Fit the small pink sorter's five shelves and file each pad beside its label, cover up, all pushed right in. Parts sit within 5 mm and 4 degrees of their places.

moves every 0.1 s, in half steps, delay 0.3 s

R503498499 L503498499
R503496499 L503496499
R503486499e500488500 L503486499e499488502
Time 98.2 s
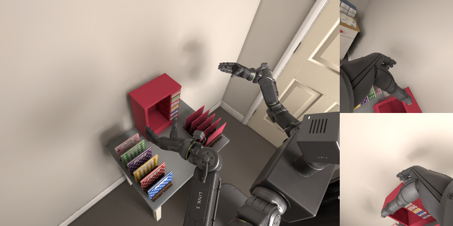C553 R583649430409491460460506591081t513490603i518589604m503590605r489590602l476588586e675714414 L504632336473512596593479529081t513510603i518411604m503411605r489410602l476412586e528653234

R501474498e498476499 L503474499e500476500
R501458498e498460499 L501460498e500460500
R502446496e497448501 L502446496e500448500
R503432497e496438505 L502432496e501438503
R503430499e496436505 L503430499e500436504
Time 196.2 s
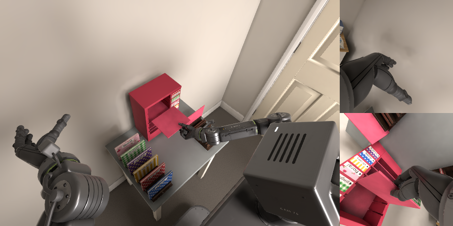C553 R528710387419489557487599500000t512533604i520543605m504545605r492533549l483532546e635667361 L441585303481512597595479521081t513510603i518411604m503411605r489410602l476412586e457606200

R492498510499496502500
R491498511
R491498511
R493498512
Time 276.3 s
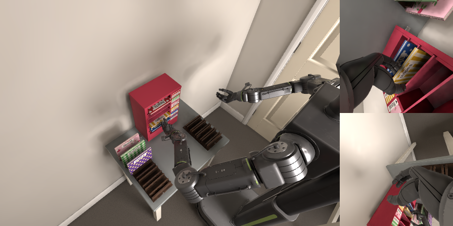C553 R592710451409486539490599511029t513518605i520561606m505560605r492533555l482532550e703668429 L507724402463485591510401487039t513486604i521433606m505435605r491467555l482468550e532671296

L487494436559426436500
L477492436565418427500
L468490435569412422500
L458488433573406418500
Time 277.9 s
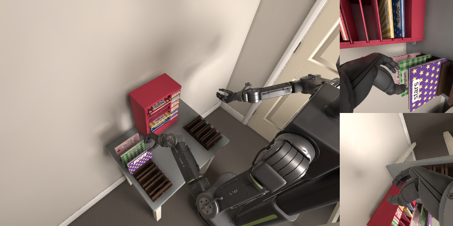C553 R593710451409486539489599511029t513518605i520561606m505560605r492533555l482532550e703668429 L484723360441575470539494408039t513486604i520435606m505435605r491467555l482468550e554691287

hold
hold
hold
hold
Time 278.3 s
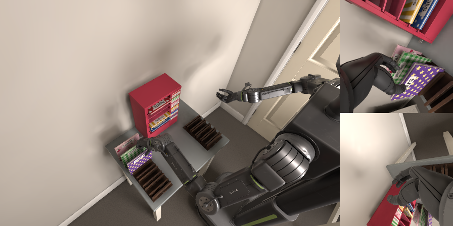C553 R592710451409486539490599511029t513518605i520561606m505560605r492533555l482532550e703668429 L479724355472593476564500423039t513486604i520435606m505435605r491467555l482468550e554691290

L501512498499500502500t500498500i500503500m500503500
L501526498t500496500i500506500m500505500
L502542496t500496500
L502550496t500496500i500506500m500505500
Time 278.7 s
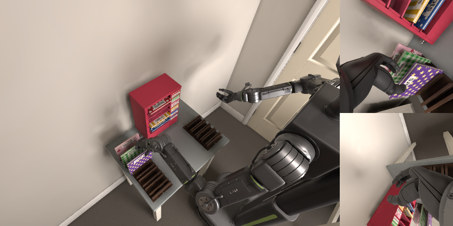C553 R593710451409486539489599511029t513518605i520561606m505560605r492533555l482532550e703668429 L479725355475594478566500425039t513486604i520435606m505435605r491467555l482468550e553691291

L501548498t500496500i500506500m500505500
L501540498i500506500m500505500
L503528499t500496500i500506500m500505500
Li500506500m500505500
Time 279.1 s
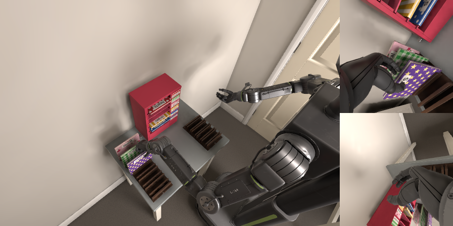C553 R593710451409486539489599511029t513518605i520561606m505560605r492533555l482532550e703668429 L479731355474594477566500425028t513482604i520442606m505441605r491467555l482468550e555692291

Lt500496500i500506500m500505500
Lt500496500i500506500m500505500
Lt500496500i500507499m500505500
Lt500496500i500507499m500505500
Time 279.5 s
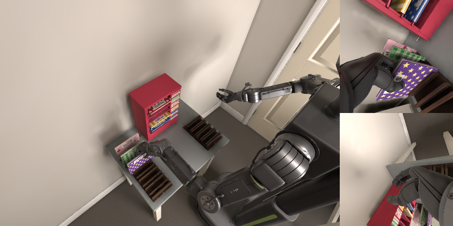C553 R593710451409486539489599511029t513518605i520561606m505560605r492533555l482532550e703668429 L479735355474594477566500425018t513478604i520449606m505447605r491467555l482468550e556693292

Lt500501500i499501499m500505500
Lm500505500
L501500498t500497499i499503499m500501499
Lt501485496i498509497m499506496r500499499
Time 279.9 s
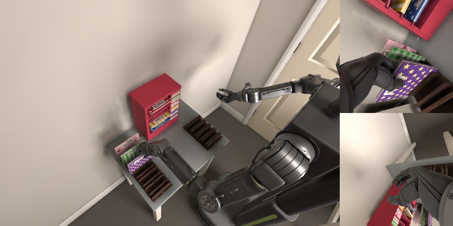C553 R593710451409486539489599511029t513518605i520561606m505560605r492533555l482532550e703668429 L479736355474594478566500425010t513476605i521454606m505453605r491467555l482468550e556693292

Lt502474490i497515494m499511493r500500498l500500498
Lt504468485i495518491m499515491r500500497l501500498
Li495518492m499514492
Lr500500498l501499498
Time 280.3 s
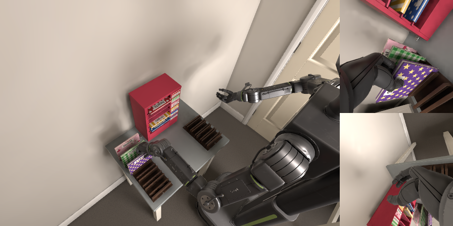C553 R593710451409486539489599511029t513518605i520561606m505560605r492533555l482532550e703668429 L479736355474594478566500425008t513475604i520455606m505454605r491466555l482468549e556693292

Li494517492r500500498l501501498
hold
Ll501501499
hold
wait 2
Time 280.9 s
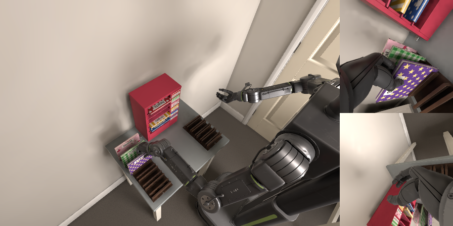C553 R593710451409486539489599511029t513518605i520561606m505560605r492533555l482532550e703668429 L479736355474594478566500425006t513474604i521455606m505455605r492467551l483468546e556693292

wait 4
L503486499
L506470502
L510446506
L515426511499502502500
L525414508497518501500
L534414501494538500500
L542422492488564497500
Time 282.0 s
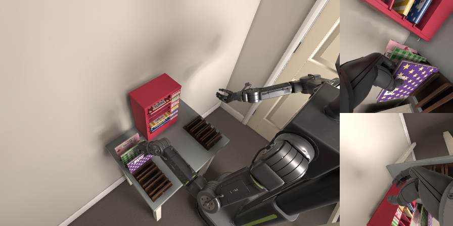C553 R592710451409486539490599511029t513518605i520561606m505560605r492533555l482532550e703668429 L479733355474594478566500425006t513474604i521455606m505455605r492467551l483468546e555692291

L551432482480586496500
L558446474469602496500
L564456470460610498500e434408423
L570468466448610505500e425388430
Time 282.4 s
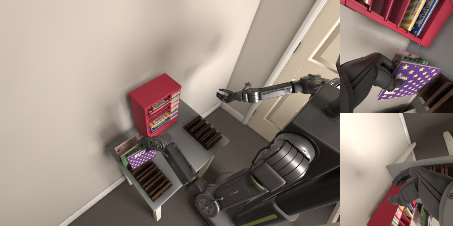C553 R593710451409486539489599511029t513518605i520561606m505560605r492533555l482532550e703668429 L483720356471593479554499416006t513474604i521456606m505455605r492467551l483468546e552689286

L575480464439608512500e422374444
L580496464431602526500e432384461
L582510463429594540500e448406479
L584524465435588558500e470442488
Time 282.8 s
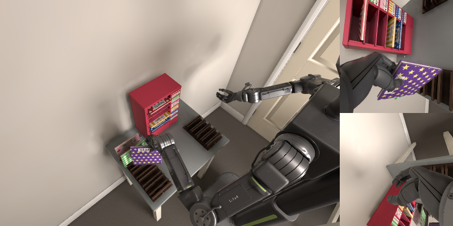C553 R592710451409486539489599511029t513518605i520561606m505560605r492533555l482532550e703668429 L492712353460590481503480402006t513474604i521456606m505455605r492467551l483468546e543677274

L581536471444584572500
L578546485459582585500
L575556496471582592500
L568564513485586593500
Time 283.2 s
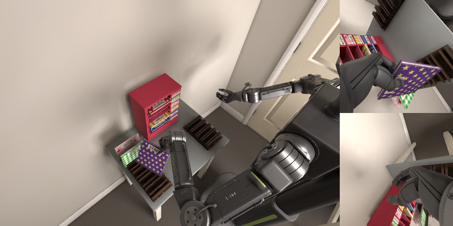C553 R592710451409486539490599511029t513518605i520561606m505560605r492533555l482532550e703668429 L503712348434572478464444426006t513474604i521456606m505455605r492467551l483468546e534661269

L563572526494590593500
L553582539500598584500
L545588549502606574500
L534592559498610562500
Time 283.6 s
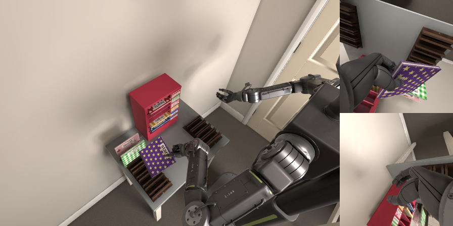C553 R593710451409486539489599511029t513518605i520561606m505560605r492533555l482532550e703669429 L513720347405530504471415455006t512474604i521456606m505455605r492467551l483468546e538665267

L523594566493608549500
L510592569485600537500
L500584569480588527500
L491570563477572519500
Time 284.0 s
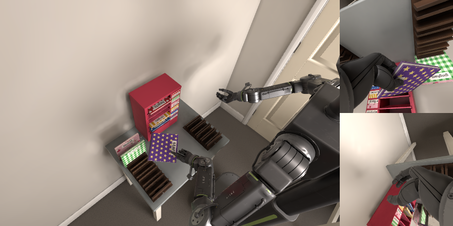C553 R593710451409486539490599511029t513518605i520561606m505560605r492533555l482532550e703668429 L520731356416490553489407465006t512474604i521456606m505455605r492467551l483468546e544672266

L487556553479554513500e485514557
L487538536484534508500
hold
hold
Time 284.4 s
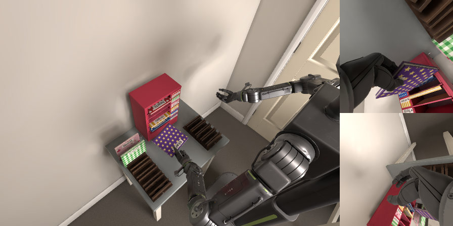C553 R592710451409486539490599511029t513518605i520561606m505560605r492533555l482532550e703669429 L522743369454484587492403477006t512474604i521456606m505455605r492467551l483468546e544677272

L498500499498502499500
hold
hold
hold
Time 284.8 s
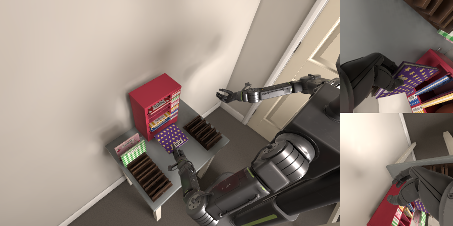C553 R592710451409486539490599511029t513518605i520561606m505560605r492533555l482532550e703668429 L521749374468489594492401486006t512474604i521456606m505455605r492467551l483468546e542678278

L499498502501500503500
L495500507500502504500
L491500511498502506500
L486500518498500506500
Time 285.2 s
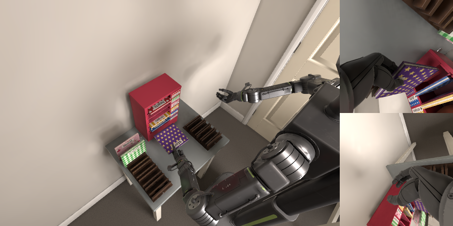C553 R593710451409486539490599511029t513518605i520561606m505560605r492533555l482532550e703668429 L521749373468489594492401486006t512474604i521456606m505455605r492467551l483468546e542677278

L481500525498498506500
L476498531
L472498536499496502500
L468498541499494502500
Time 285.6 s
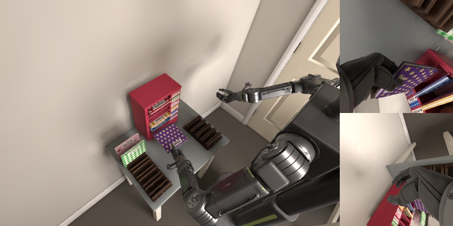C553 R592710451409486539490599511029t513518605i520561606m505560605r492533555l482532550e703668429 L519749375469490595494401487006t512474604i521456606m505455605r492467551l483468546e542678279

L464496550500492500500
L462496556502492501500
L455498562502492501500
L452502564
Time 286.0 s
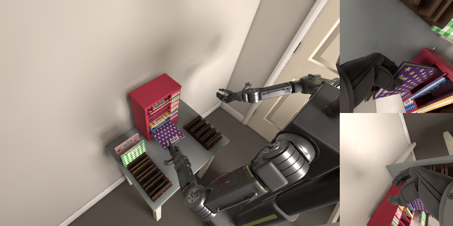C553 R592710451409486539490599511029t513518605i520561606m505560605r492533555l482532550e703668429 L515749381467490594496401488006t512474604i521456606m505455605r492467551l483468546e542680284

L450506564500496500500
L452510558
L458510550
L464508539
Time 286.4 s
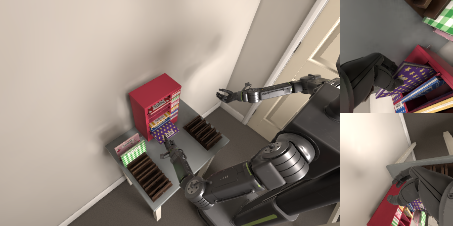C553 R593710451409486539490599511029t513518605i520561606m505560605r492533555l482532550e703668429 L507750391464489593497401487006t512474604i521456606m505455605r492467551l483468546e543683292

L473506528
L482502517
L490500509
L497498503
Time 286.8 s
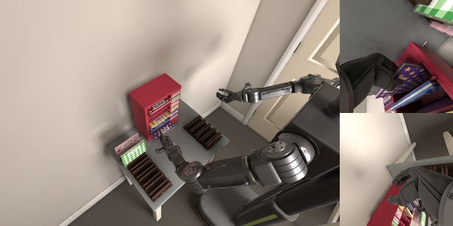C553 R592710451409486539490599511029t513518605i520561606m505560605r492533555l482532550e703668429 L501752398464490593497401488006t512474604i521456606m505455605r492467551l483468546e540680306

L500498500
hold
hold
hold
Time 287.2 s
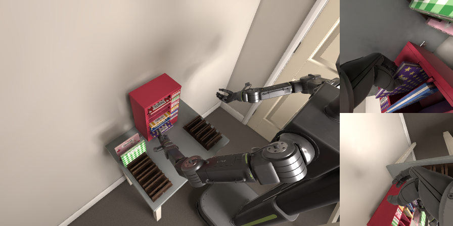C553 R593710451409486539489599511029t513518605i520561606m505560605r492533555l482532550e703668429 L499752400464490593496401488006t512474604i521456606m505455605r492467551l483468546e539679312

hold
hold
L503496497
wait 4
Lt502483494i497508496m499507496l499500500
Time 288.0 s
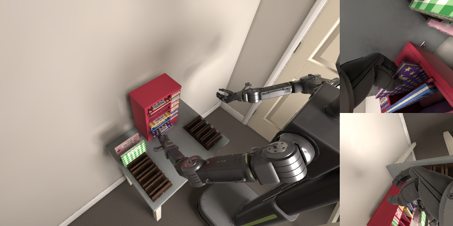C553 R593710451409486539489599511029t513518605i520561606m505560605r492533555l482532550e703668429 L499752400463490593496401488006t512474604i521456606m505455605r492467551l483468546e539679312

L502496501t501500500i500501500m500501500l500500501
Lt500501500i500499500m500499500l501500500
Lt500501500i500498500m501498500l501500500
Lt500501500i500498500m500498500
L503498497t500502500i500497500m500498500
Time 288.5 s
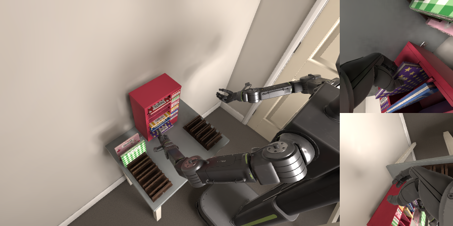C553 R593710451409486539489599511029t513518605i520561606m505560605r492533555l482532550e703668429 L499752400463490593496401488009t512476604i521455606m505454605r492467551l482468546e539679312

L511500494499500502500t500506500i500488500m500490500r500500502l500500501
L522500488500500504500t500507500i500485499m500485499l500500502
L543500481501498509500t500504500i499488499m500488500l500500502
L556496475501498513500t500501500i499495499m500495500r500500502
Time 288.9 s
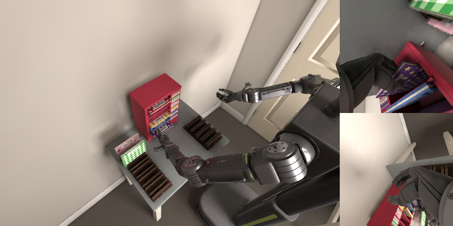C553 R593710451409486539489599511029t513518605i520561606m505560605r492533555l482532550e703668429 L499752400464490593497401488014t512478604i522452606m505451605r492467551l483468546e539679312

L558486474501498518500i499500500m500501500l500500501
L552474478501500520500t501499500m500502500r500500502
L540466486501500518500
L526464495498500514500l500499501
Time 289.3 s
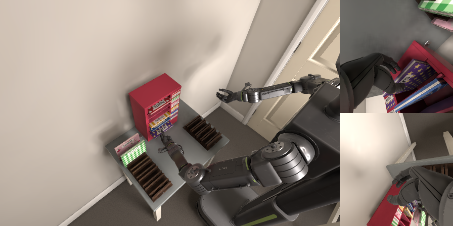C553 R593710451409486539489599511029t513518605i520561606m505560605r492533555l482532550e703668429 L505753398463488592501401488031t512483604i521439605m505438605r492467553l482468548e543684306

L508472508r500499501
L491480518
L479488530l500500501
L473494534
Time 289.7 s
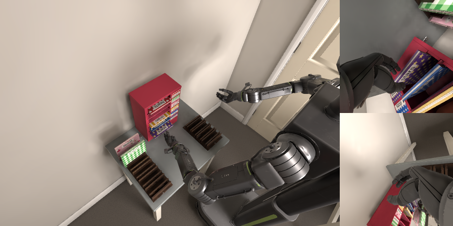C553 R593710451409486539489599511029t513518605i520561606m505560605r492533555l482532550e703668429 L511748396464485592510401488029t513482604i520440605m505440605r492467555l482468549e546686298

L474496532
L477498525
L485498515i499500500
L492498508
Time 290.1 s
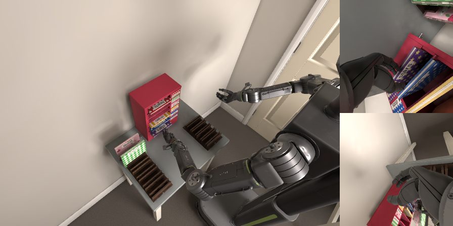C553 R593710451409486539489599511029t513518605i520561606m505560605r492533555l482532550e703668429 L508746401464485592511401488029t513482604i520440605m505440605r492466555l482468550e544685301

hold
L498496504
hold
Li501498501
